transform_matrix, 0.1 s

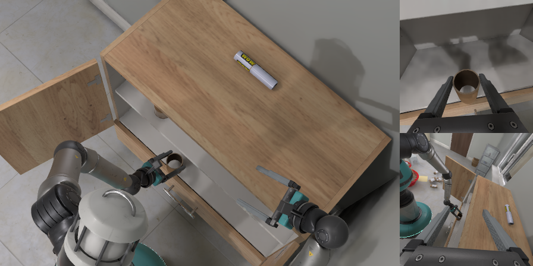R 418 -44 989, -17 82 -54, 90 36 26, 80. L 417 254 409, 84 5 -54, 6 -100 0, 62. Camera 86 -171 2166, 25 25 -94, 80 -59 6
right matrix: -0.408 0.896 -0.174 0.418 0.442 0.361 0.821 -0.044 0.799 0.258 -0.543 0.989; gripper: 0.080
left matrix: 0.538 0.064 0.841 0.417 0.038 -0.998 0.052 0.254 0.842 0.004 -0.539 0.409; gripper: 0.062

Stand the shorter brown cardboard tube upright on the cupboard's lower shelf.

left matrix: 0.538 0.121 0.834 0.448 0.070 -0.993 0.099 0.253 0.840 0.006 -0.543 0.398; gripper: 0.061
